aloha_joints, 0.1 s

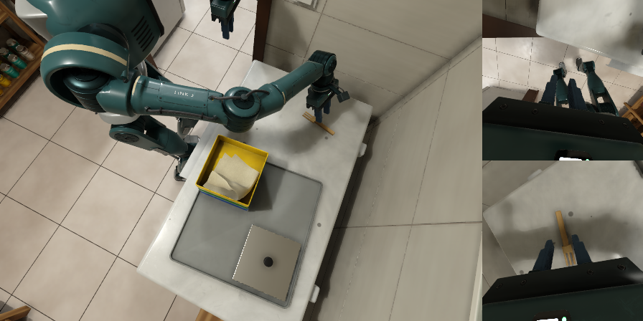R joints 80 14 -93 50 -119 78 89, 658 -188 60, 28 -30 -91, -74 -67 0, 36. L joints 89 27 -78 118 95 -100 64, 347 56 208, 0 -1 -100, -46 -89 1, 22. Torso joints 434. Base. Camera 320 -553 779, 4 30 -95, 100 -10 2
[1.560, 0.473, -1.364, 2.066, 1.657, -1.743, 1.123, 0.20, 1.396, 0.243, -1.624, 0.870, -2.072, 1.362, 1.554, 0.33, 0.434, 0.000, 0.000, 0.000]

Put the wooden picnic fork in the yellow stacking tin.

[1.560, 0.474, -1.364, 2.066, 1.657, -1.742, 1.122, 0.20, 1.354, 0.219, -1.634, 0.806, -2.086, 1.313, 1.552, 0.33, 0.434, 0.000, 0.000, 0.000]
